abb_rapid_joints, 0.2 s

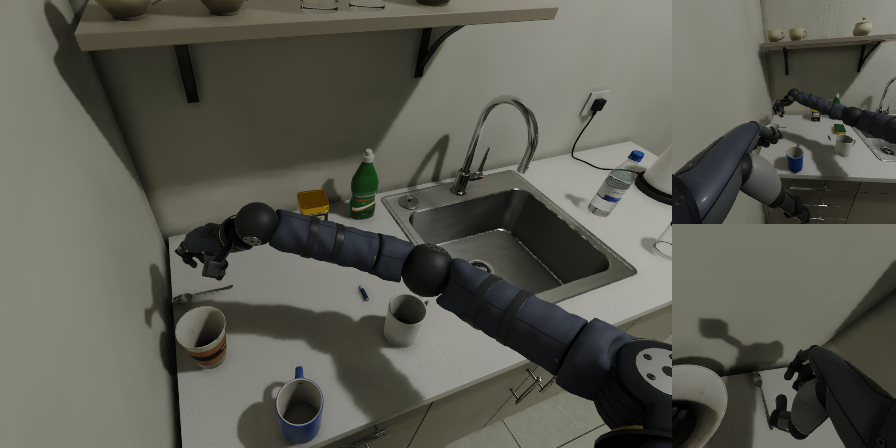R joints 76 26 -55 55 47 -60 22, 793 -233 132, 18 2 -98, 98 3 18, 13, tips 18 27 106, 18 66 108, 7 44 74, -10 40 66, -21 40 59. L joints 11 110 28 144 129 -32 46, 312 102 338, -5 -63 -77, -89 38 -25, 96, tips 15 12 123, 21 -106 124, 4 -106 125, -13 -107 122, -28 -104 102. Torso joints 702. Camera 363 110 731, 28 -68 -68, -91 -41 4
T_ROB_R: MoveAbsJ [76.5,25.6,-55.5,55.1,46.7,-60.3,22.5], vmax, fine, tool0;
T_ROB_R: g_MoveTo 12.6;
T_ROB_R: Set_thumb [17.5,27.4,106.2];
T_ROB_R: Set_index [17.6,66.4,107.9];
T_ROB_R: Set_middle [6.5,43.6,73.8];
T_ROB_R: Set_ring [-10.0,40.1,66.1];
T_ROB_R: Set_little [-21.0,39.5,59.2];
T_ROB_L: MoveAbsJ [10.8,110.2,27.9,143.9,128.8,-32.2,46.3], vmax, fine, tool0;
T_ROB_L: g_MoveTo 96.0;
T_ROB_L: Set_thumb [15.0,12.0,123.1];
T_ROB_L: Set_index [21.1,-105.6,124.2];
T_ROB_L: Set_middle [3.9,-106.2,125.3];
T_ROB_L: Set_ring [-12.6,-106.9,121.5];
T_ROB_L: Set_little [-28.2,-104.4,102.2];
Set_torso [701.9];

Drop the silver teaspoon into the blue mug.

T_ROB_R: MoveAbsJ [74.3,24.6,-54.4,54.9,35.8,-62.3,45.1], vmax, fine, tool0;
T_ROB_R: g_MoveTo 13.0;
T_ROB_R: Set_index [17.6,66.5,107.9];
T_ROB_R: Set_middle [6.5,43.6,73.9];
T_ROB_R: Set_ring [-10.0,40.0,66.1];
T_ROB_R: Set_little [-20.7,39.6,59.3];
